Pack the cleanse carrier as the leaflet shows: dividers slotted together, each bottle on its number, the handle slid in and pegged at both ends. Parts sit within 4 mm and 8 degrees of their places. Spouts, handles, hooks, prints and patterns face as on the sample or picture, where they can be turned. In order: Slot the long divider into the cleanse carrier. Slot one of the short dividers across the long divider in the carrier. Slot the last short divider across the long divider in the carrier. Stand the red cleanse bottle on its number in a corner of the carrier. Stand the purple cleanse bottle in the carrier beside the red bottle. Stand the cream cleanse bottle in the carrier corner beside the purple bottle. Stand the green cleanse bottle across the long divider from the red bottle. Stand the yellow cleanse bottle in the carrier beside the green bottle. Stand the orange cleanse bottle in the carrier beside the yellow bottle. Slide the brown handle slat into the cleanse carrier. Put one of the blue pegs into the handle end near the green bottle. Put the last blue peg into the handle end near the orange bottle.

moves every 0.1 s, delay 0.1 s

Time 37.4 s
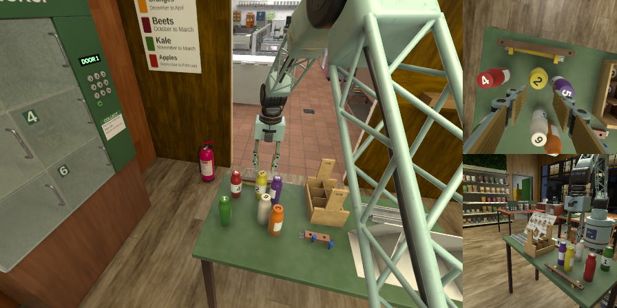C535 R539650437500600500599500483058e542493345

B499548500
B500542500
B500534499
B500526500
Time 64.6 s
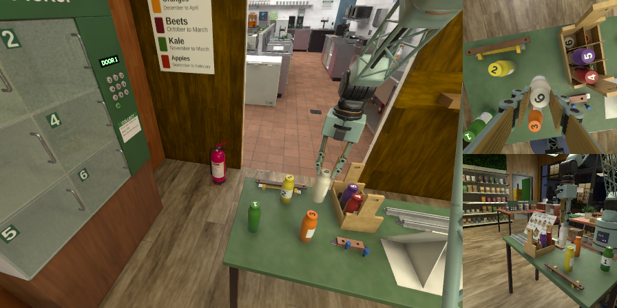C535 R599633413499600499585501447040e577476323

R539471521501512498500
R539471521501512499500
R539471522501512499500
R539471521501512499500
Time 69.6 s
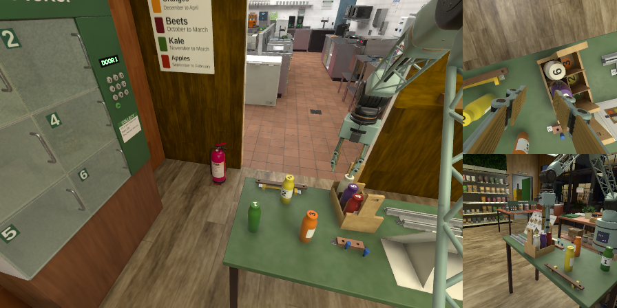C535 R622647429501600501583500444058e591492338

R450501482499481501500
R450501482499482501500
R450501482499482501500
R451502483498482501500
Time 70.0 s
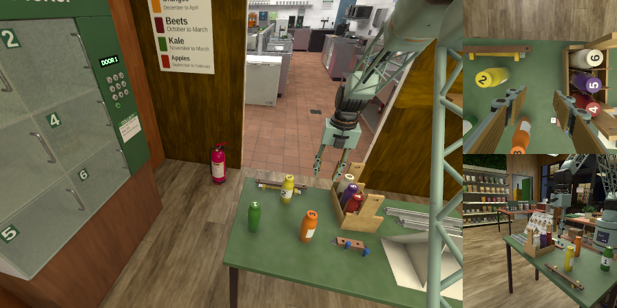C535 R600647421501600501595499470058e579485334

R451502483498482502500
R450502483499482502500
R450501483499482502500
R450501482499482501500
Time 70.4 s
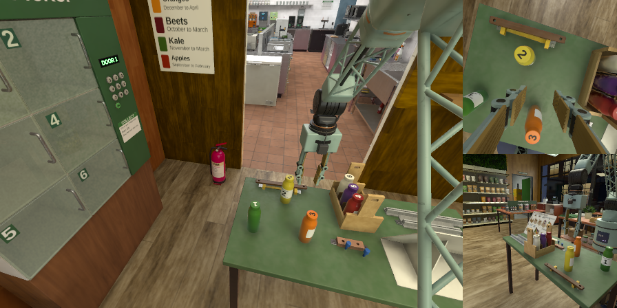C535 R578648413501600501600499497058e567480330

R451502483499482501500
R450502482499482502500
R450502483499481502500
R450502483499482502500
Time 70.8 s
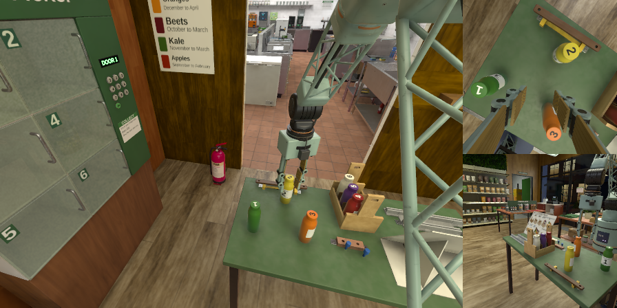C535 R557649405502600501597498524058e555476326

R451501483499482502500
R453502484499483502500
R459502486499485501500
R466501488499488501500
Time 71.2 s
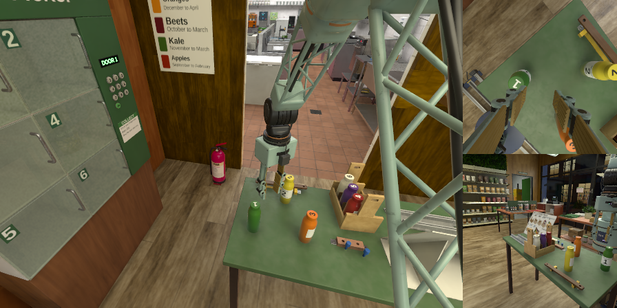C535 R536650398501600501587498550058e544474323

R477500492499492502500
R487501496499495502500
R494501499
hold
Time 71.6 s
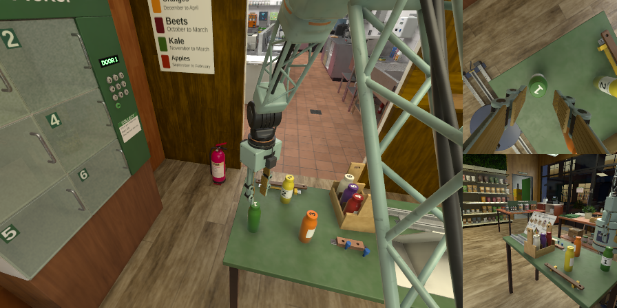C535 R525650394501600501579498562058e537474321

hold
hold
hold
hold
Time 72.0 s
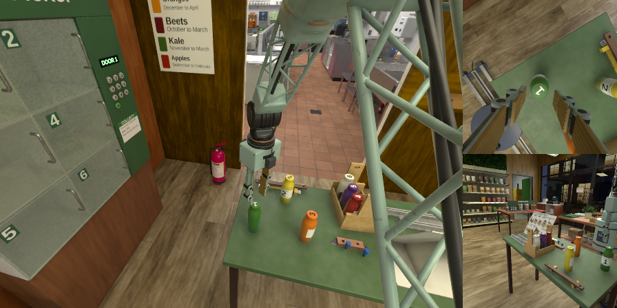C535 R524650394500600500579500562058e538474321

R500508500
R500516500
R500524500
R500525499
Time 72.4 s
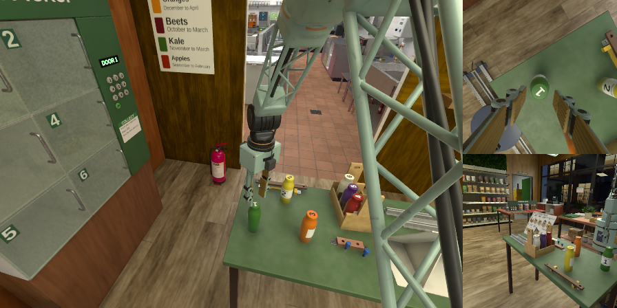C535 R524654394500600500579500562058e537476323

R500522500
R500514500
R500506500
hold
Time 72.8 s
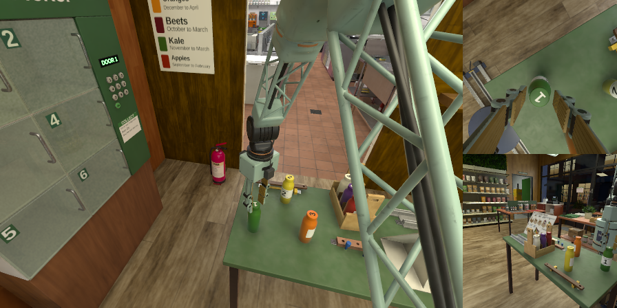C535 R524663394500600500579500562058e536480329

hold
R500499500500500500471
R500500500
hold
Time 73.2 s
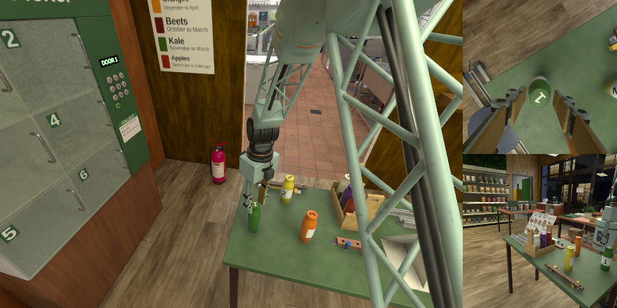C535 R524663394500600500579500562058e536480330

hold
hold
hold
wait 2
R500493500500502500500
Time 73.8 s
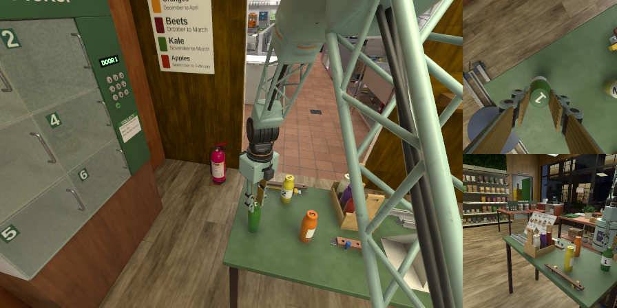C535 R524663394500600500579500562040e536480330

R500484500500504500500
R502469500500508500500
R505457501500513500500
R512450500500516501500
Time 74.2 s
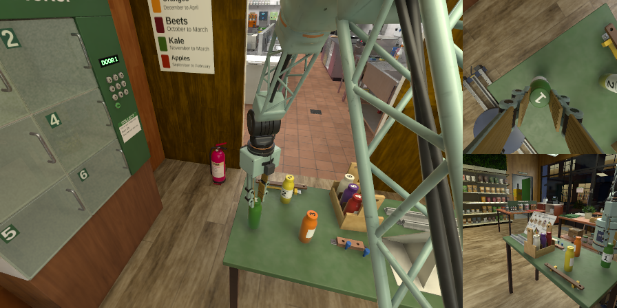C535 R525654394500600500584500554040e537477325

R519451501500517500500
R527456502500518500500
R534461502500518500500
R542469502500518500500
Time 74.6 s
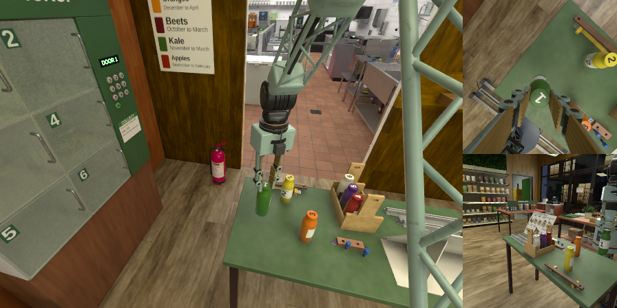C535 R534634394499600500595501530040e544467312

R547475503500517499500
R550481503500516498500
R550483502500515498500
R551484502500515498500
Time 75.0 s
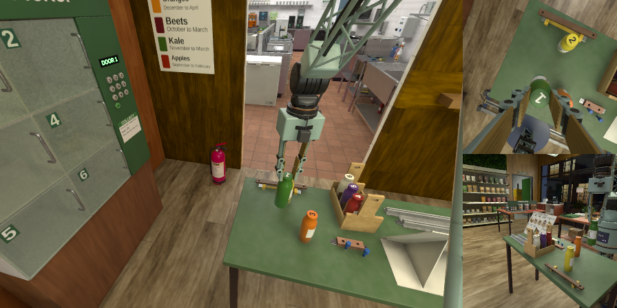C535 R555624395499600500600501505040e554463306

R552485502500515498500
R552485503500515498500
R551485503500515499500
R551484503500515498500
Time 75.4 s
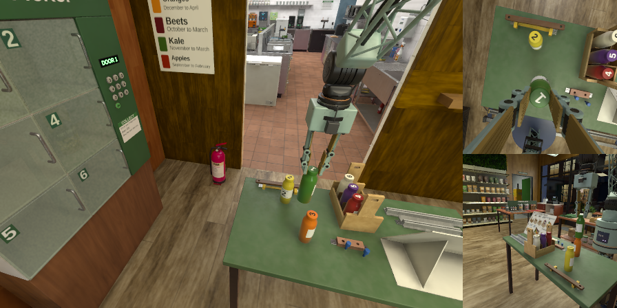C535 R574618396499600500599501485040e564462303

R551485502500515498500
R551484503500515498500
R551485503500515498500
R551485503500515498500
